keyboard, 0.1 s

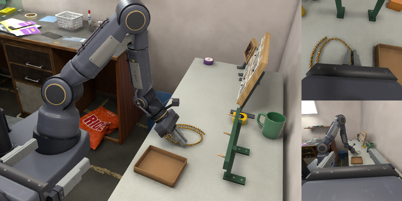R -161 378 382, 44 7 90, 90 -4 -44, 110. L 143 735 832, 67 69 -28, -38 -1 -92, 6. Camera 757, 2 55 83, 100 -3 0

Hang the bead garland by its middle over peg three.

L> d1 r18 s2 e2 l1 x6
